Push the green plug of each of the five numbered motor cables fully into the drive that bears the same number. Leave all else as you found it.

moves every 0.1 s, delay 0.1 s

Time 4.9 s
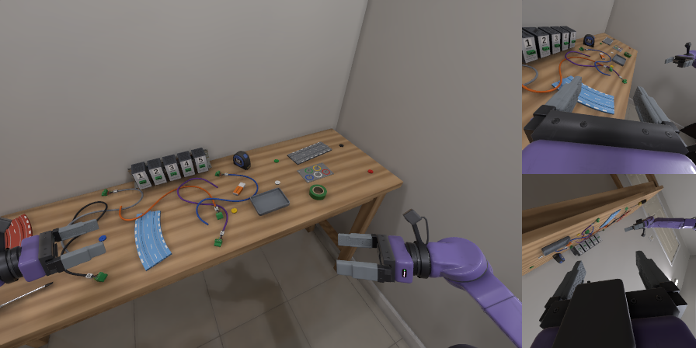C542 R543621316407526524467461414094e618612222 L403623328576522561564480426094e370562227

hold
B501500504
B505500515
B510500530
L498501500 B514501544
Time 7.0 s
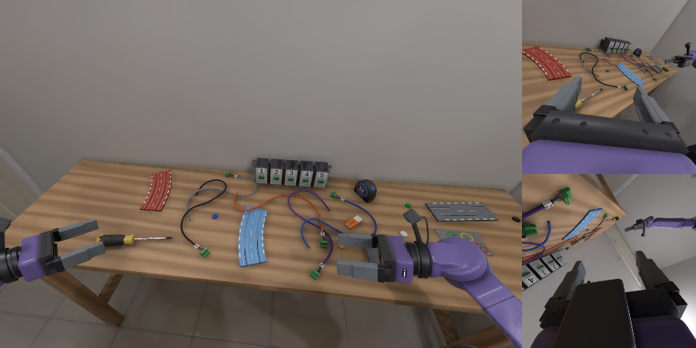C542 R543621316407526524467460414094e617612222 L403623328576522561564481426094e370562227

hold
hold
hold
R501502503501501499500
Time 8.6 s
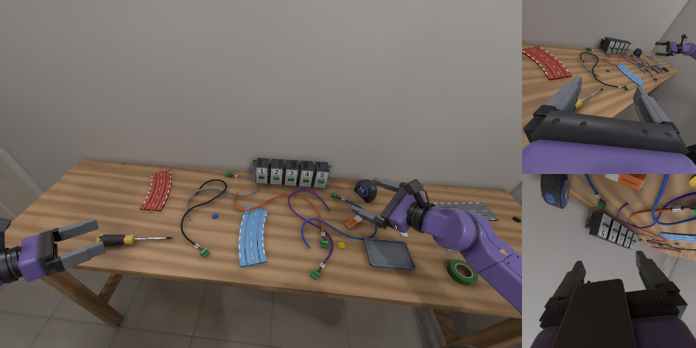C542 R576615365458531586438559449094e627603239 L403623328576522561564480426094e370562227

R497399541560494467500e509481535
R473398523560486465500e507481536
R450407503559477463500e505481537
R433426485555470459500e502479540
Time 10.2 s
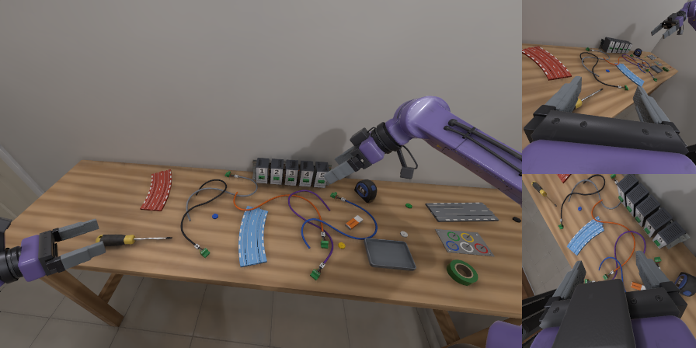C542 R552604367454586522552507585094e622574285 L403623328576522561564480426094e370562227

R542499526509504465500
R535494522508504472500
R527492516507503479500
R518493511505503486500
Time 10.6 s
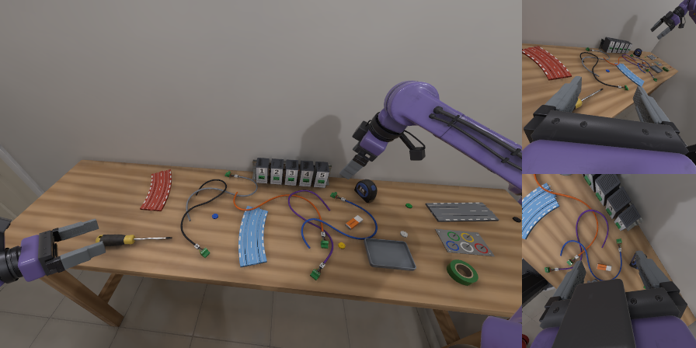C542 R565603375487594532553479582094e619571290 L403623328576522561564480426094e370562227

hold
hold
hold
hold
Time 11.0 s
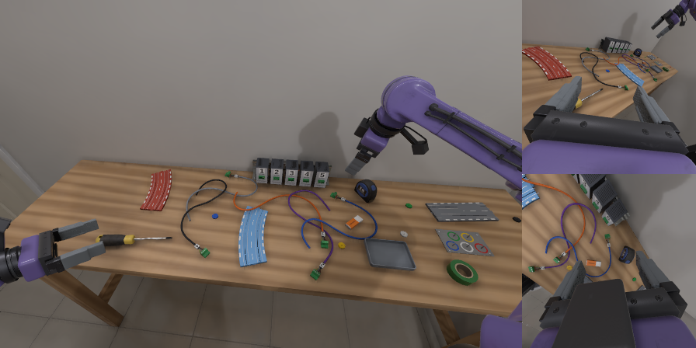C542 R567602376494594534553474580094e618570291 L403623328576522561564480426094e370562227

R501511503499499503491
R503523508499498507478
R505538513498498511500
R506546516498498513485
R506552518498498515500
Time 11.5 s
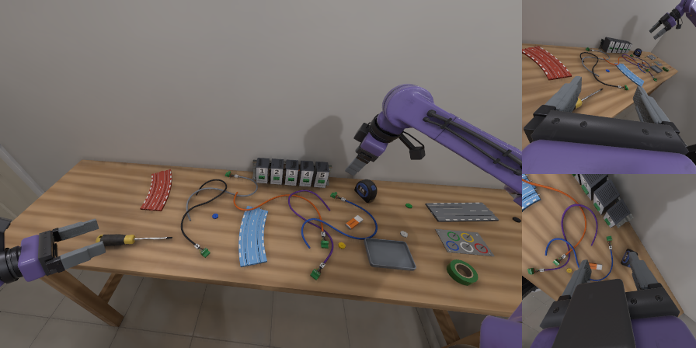C542 R568610379486593533554480582058e619573290 L403623328576522561564480426094e370562227

R506554518498498516487e501516502
R506554518498499516500
R507552518498499515494
R507546519498500512500
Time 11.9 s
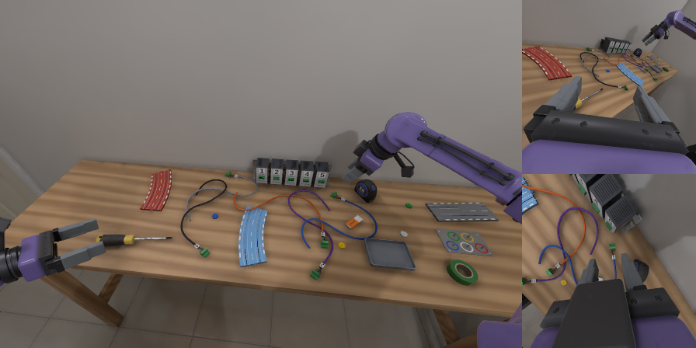C542 R570628385469590529554492583038e619577292 L403623328576522561564480426094e370562227

R508538518499500509500
R507529516500500506500
R506521512
R503513508501500502500
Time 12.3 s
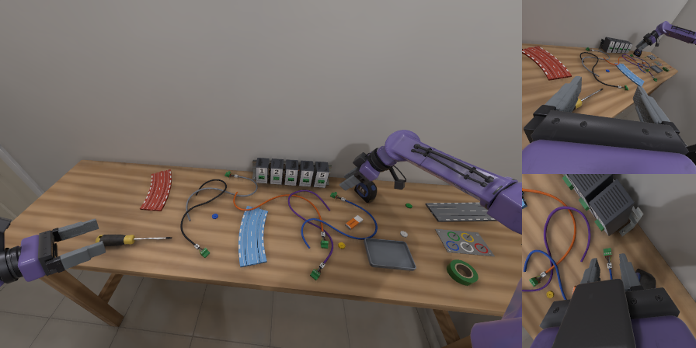C542 R572641391459587527554499584038e616580296 L403623328576522561565480426094e370562227

R502506504500500501497
R501502502500500501497
hold
hold
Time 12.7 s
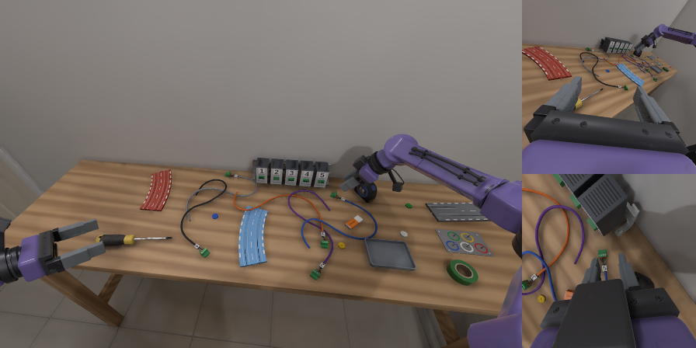C542 R573644392458587527554500584035e615580297 L403623328576522561564480426094e370562227

R500500500
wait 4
R496509496500501500497
R493517492500502499496
R490525491
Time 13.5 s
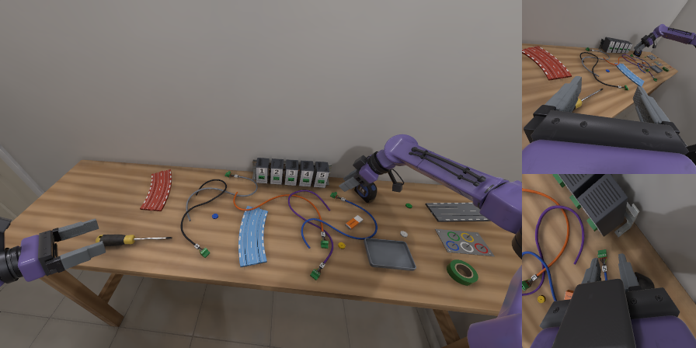C542 R573645392458587527555500584031e615580297 L403623328576522561564480426094e370562227

R489525493
R490523497500501500500
R492517501
R495510502
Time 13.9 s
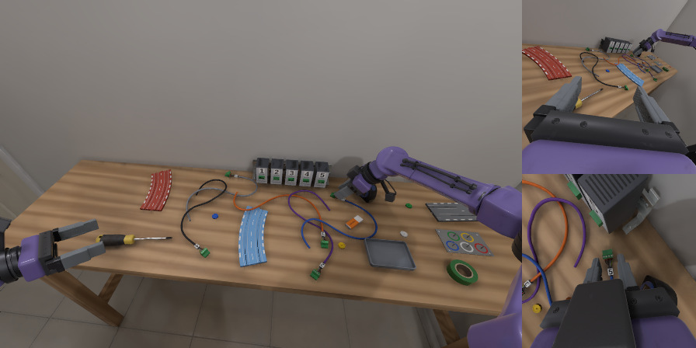C542 R569653390459587528556500583031e614582298 L403623328576522561564480426094e370562227

R497506502
hold
R500501500
hold
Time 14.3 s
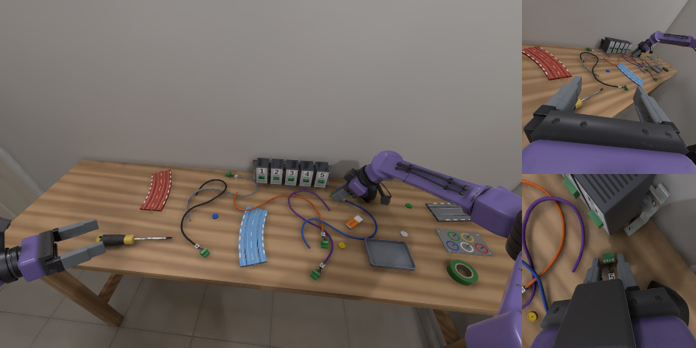C542 R568655391459587528556500583031e614582299 L403623328576522561564480426094e370562227

R500499500500500500469
R500499500
hold
hold
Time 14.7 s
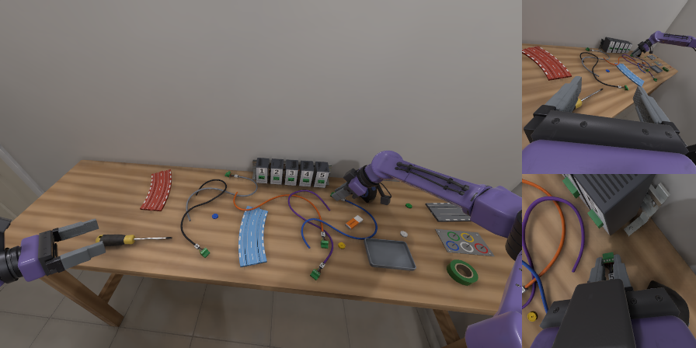C542 R568655391459587528556500583019e614582298 L403623328576522561564480426094e370562227

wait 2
R502486500500501500500
R504471501500504499500
R510456501501509496500
R514450502501514493500e511491486
R518448503501518491500e509491487
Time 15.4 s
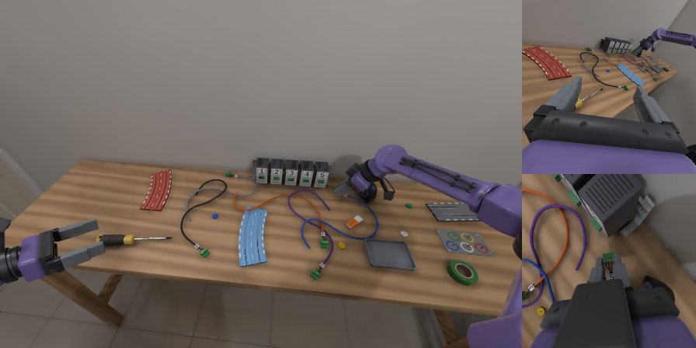C542 R570646391463588531561498579019e616579295 L403623328576522561564480426094e370562227

R518448503501521491500
R513449501500522491500
R504450498500522492500
R485455492499521494500
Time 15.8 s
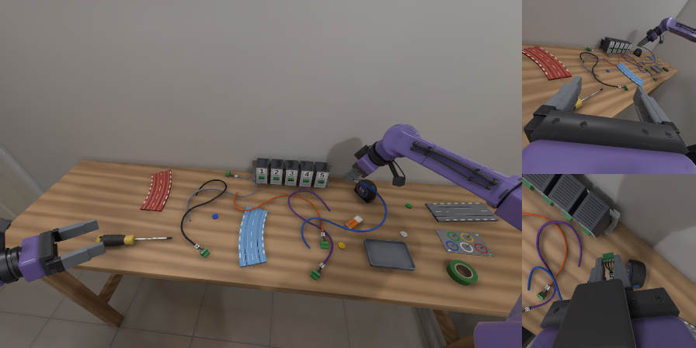C542 R575628391480590539578490562019e618576292 L403623328576522561564480426094e370562227

R466462487498519497500
R449472483498515501500
R441481482498512503500
R437488481499510505500
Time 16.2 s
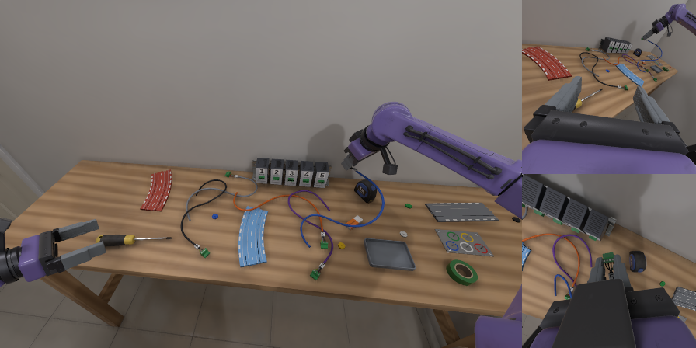C542 R564616387491591540589489544019e615571296 L403623328576522561564480426094e370562227

R435491480499509506500e482489518
R435493479500510506500
R440498479500511506500
R458510481502515506500
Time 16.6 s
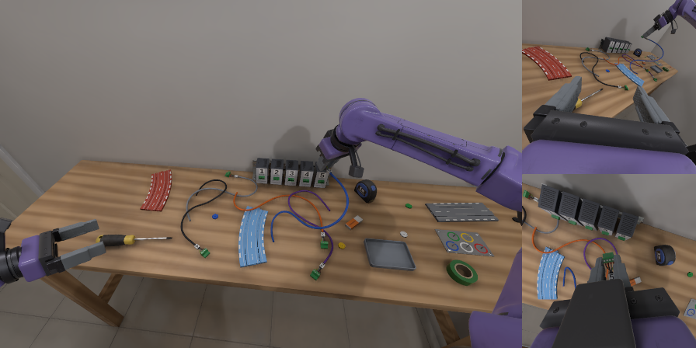C542 R542613380491591541594495533019e608566302 L403623328576522561564480426094e370562227

R481525484503518506500
R509538488503520504500
R529545493504520503500
R538544496504518502500
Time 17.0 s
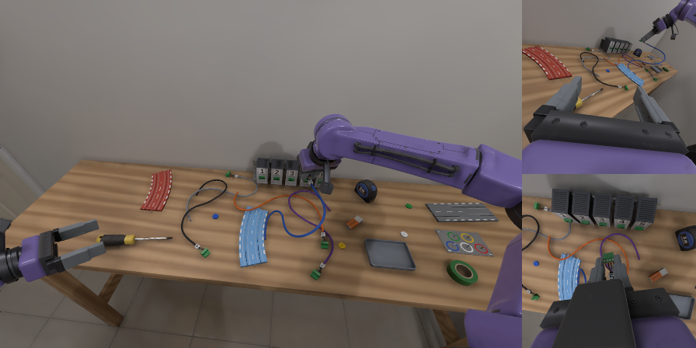C542 R537621375495589545599499513019e609568302 L403623328576522561564480426094e370562227

R537540497503516501500
R529531498502512500500e513516489
R521523499502509499500
R513514499
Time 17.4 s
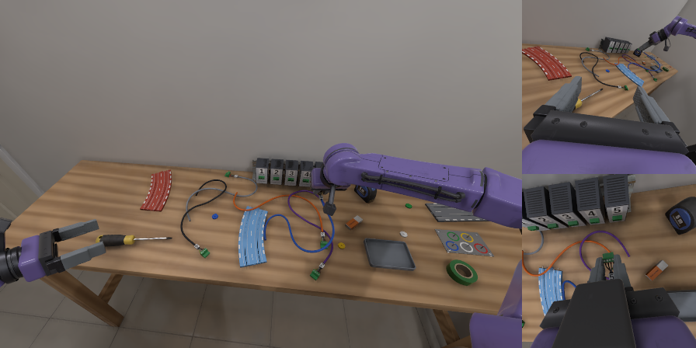C542 R548634374502587549600500496019e614573298 L403623328576522561564480426094e370562227

R507507500501503500500
R503502500
hold
hold
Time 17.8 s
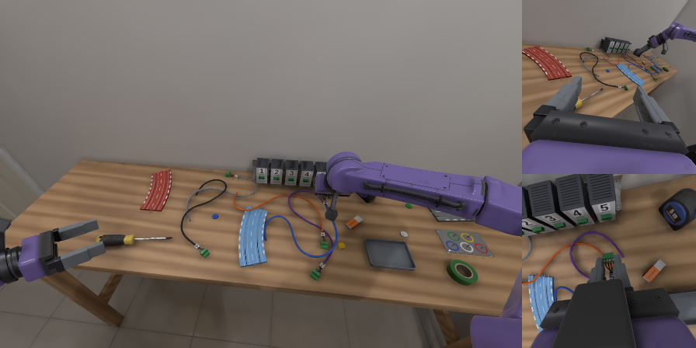C542 R551637374504587550600500492019e614574297 L403623328576522561564480426094e370562227

hold
R501507508500501500500
R502514516500502500500
R502520523500503500500
R502519525500503500500
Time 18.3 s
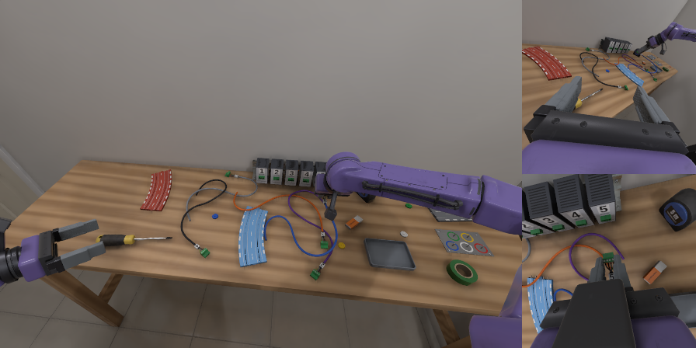C542 R551640378505587549600500490019e612574300 L403623328576522561564481426094e370562227

R502514523
R502508518
R502503511
R501501506500500500500
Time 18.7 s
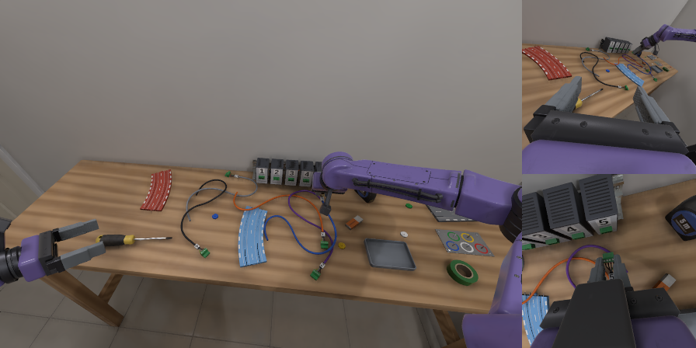C542 R552644385506587549599500488019e608574304 L403623328576522561564480426094e370562227

hold
hold
hold
hold
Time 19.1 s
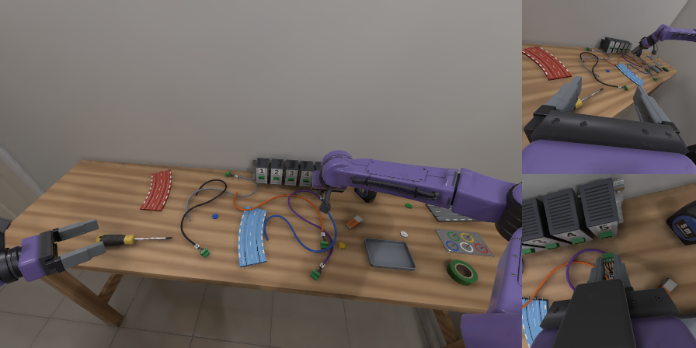C542 R552645386506587549599500488019e608574304 L403623328576522561564480426094e370562227

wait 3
R502499509
R505499516
R505499519
R504500516
R502499510
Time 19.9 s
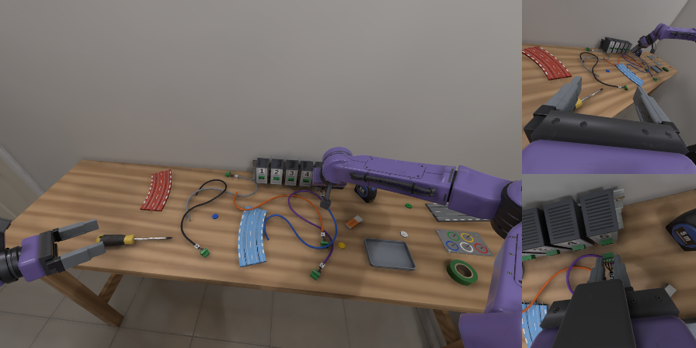C542 R553645391506587549599500488019e606574306 L403623328576522561564480426094e370562227

hold
hold
hold
R500500500
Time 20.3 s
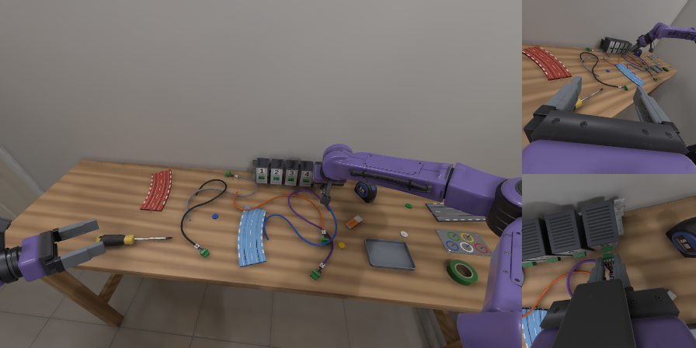C542 R554644393506587549599500488019e605574306 L403623328576522561564480426094e370562227

hold
hold
R500500501
R500501502
R500501503
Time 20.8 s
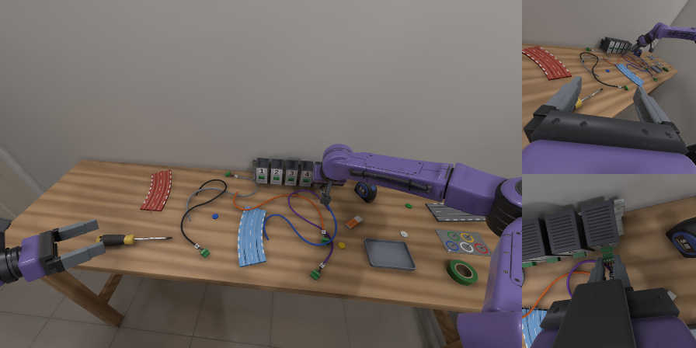C542 R554645393506587549599500488019e605574307 L403623328576522561564480426094e370562227

R501501503
R501502504
R501504505
R501505506
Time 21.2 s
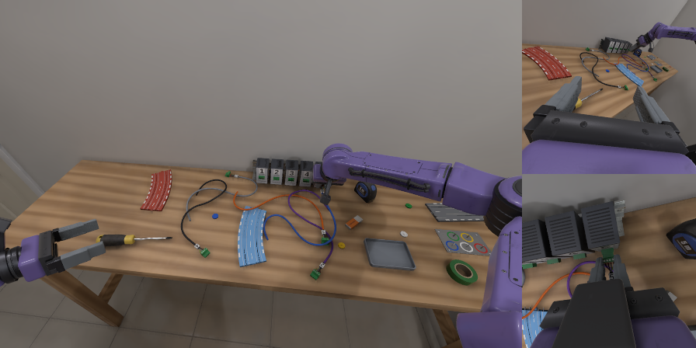C542 R554645394506587549599500488019e605574307 L403623329576522561564481426094e370562228

R501506508
R501506509
R502507509
hold
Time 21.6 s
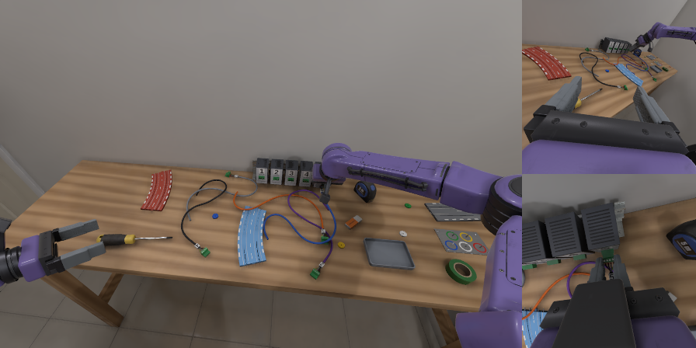C542 R554645395506587549599500488019e604574309 L403623329576522561564481426094e370563228

R502507509501500500500
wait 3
R501504504
R500501501500500500510
R500500500500500500506
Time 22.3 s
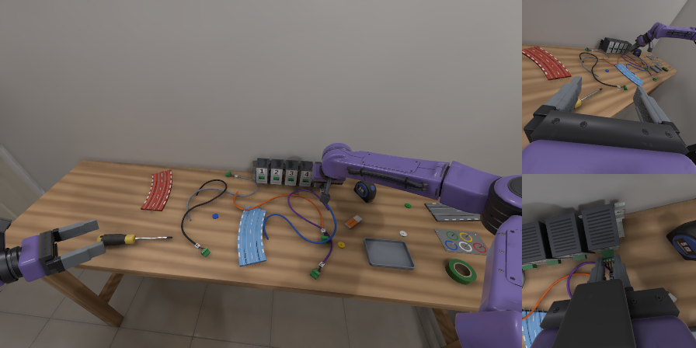C542 R554645395506587549599500488022e604574308 L403623329576522561564481426094e370562228

R499500498499500500500
R499501490493499501500
R499505485487499502500e498502502
R499507487487499502500
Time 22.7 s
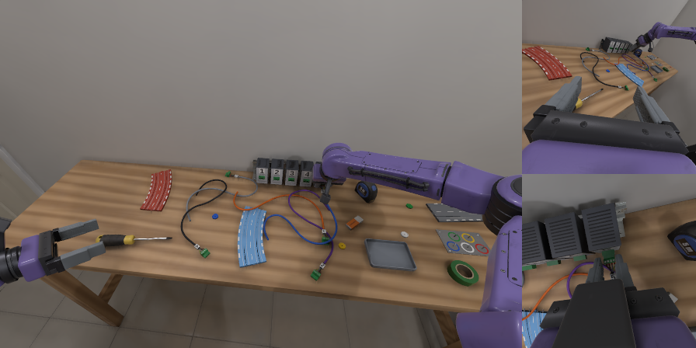C542 R554645393505589545599500489025e604573308 L403623329576522561564481426094e370562227

R500506493
hold
R499500499
hold
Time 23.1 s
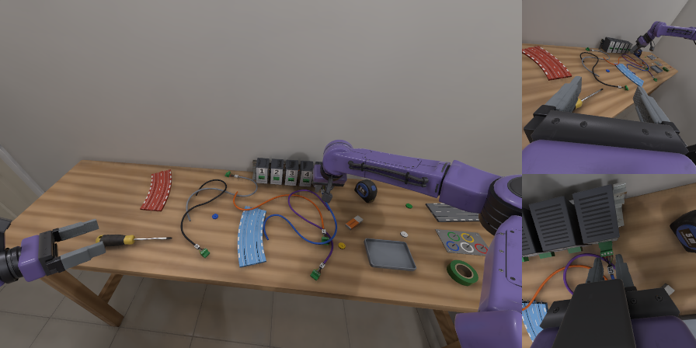C542 R554647390504593537599500489025e604574308 L403623328576522561564480426094e370562227

hold
hold
R501501500
R501501499
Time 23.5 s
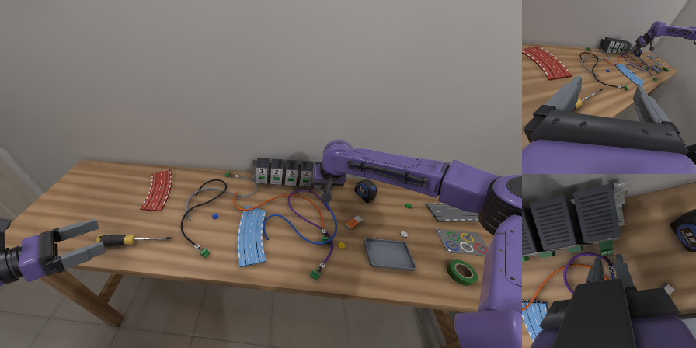C542 R553647390504593537599500489025e604574308 L403623328576522561564480426094e370562227

hold
hold
hold
R500500500501500500489
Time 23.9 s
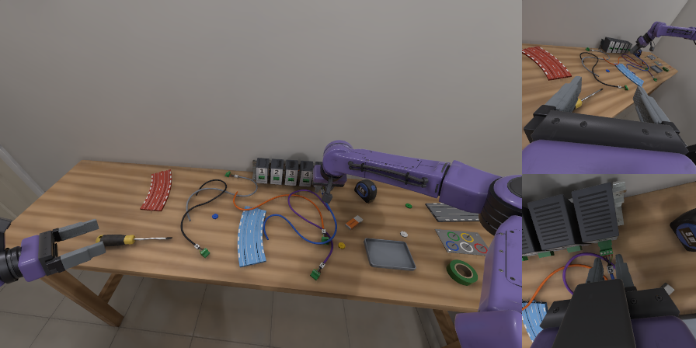C542 R554647390504593537599500489025e604574308 L403623328576522561564480426094e370562227

hold
hold
hold
hold
R500499501500500500496
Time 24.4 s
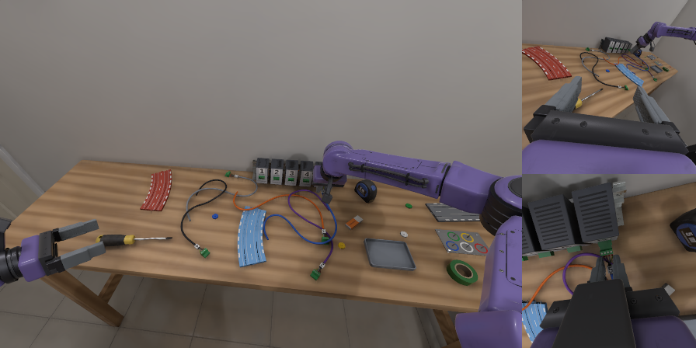C542 R554647390504593538599500489017e604574307 L403623328576522561564480426094e370562227

R500499502
R500499504
R500499507
R501500510
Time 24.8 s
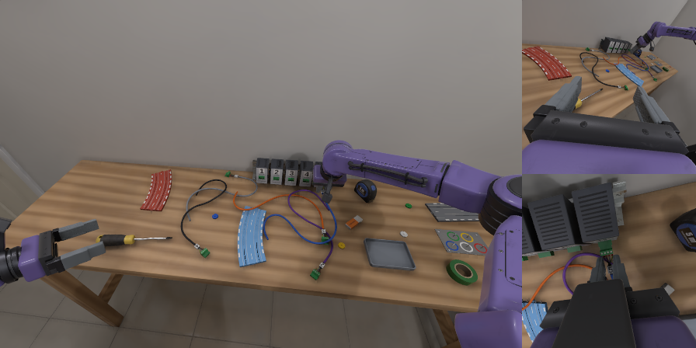C542 R554647390504593537599500490017e603574309 L403623329576522561564481426094e370562228

R501501512502500500500
R502502514503500500500
R502503515503500500505
R502503516
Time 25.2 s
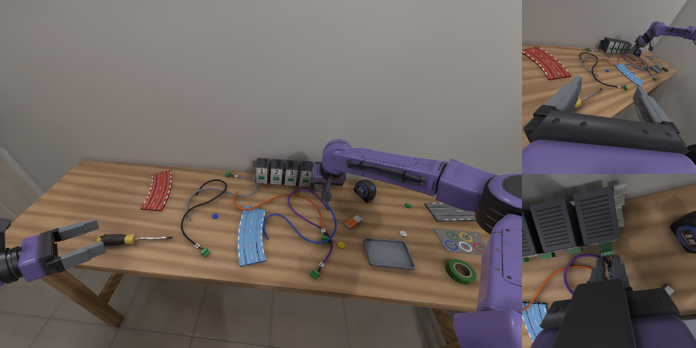C542 R554647392504593537599500490017e603574310 L403623329576522561564481426094e370563229

R503503517503500499500
R502503515
R502503514
hold
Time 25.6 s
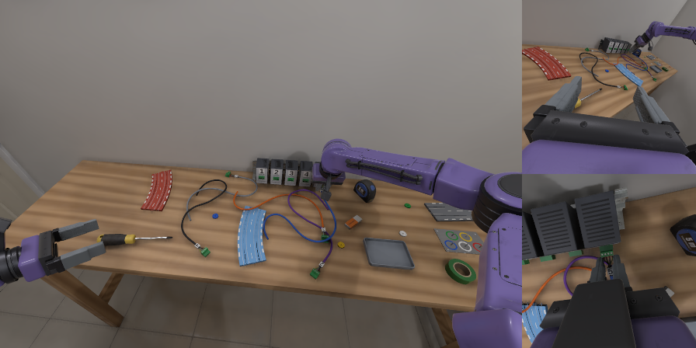C542 R554647394504593537600499490017e602574311 L403623329576522561564481426094e370563229

hold
R502502509502500500500
R501500504501500500500
R501500500
R500500498
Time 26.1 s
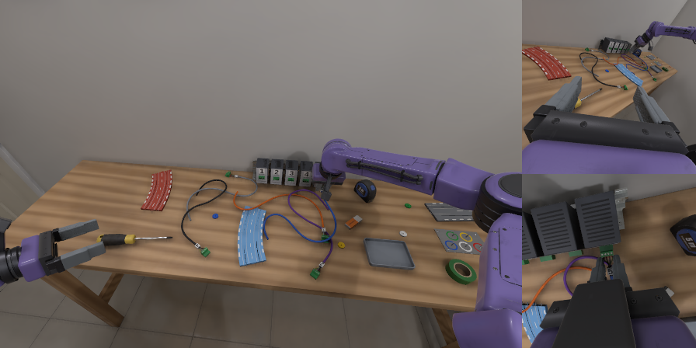C542 R554647392504593537599499490017e603574309 L403623329576522561564481426094e370562228

hold
R499500498500500500500
R500500499 L500500500
R500500500499500500510
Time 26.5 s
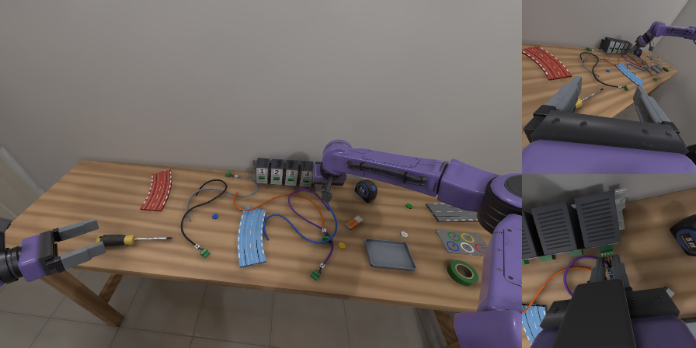C542 R554647392504592538599499490017e603574308 L403623328576522561564480426094e370562227

R500500500500500500509
R501500500500500500500
hold
R500499499500500500506
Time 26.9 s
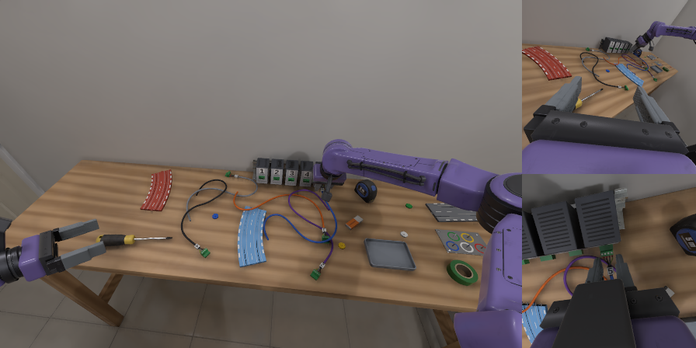C542 R554647392504593538599499490026e603574308 L403623329576522561564480426094e370562227

R499491495
R498483490500500500506
R498477486
R498475485500500500503e510496491
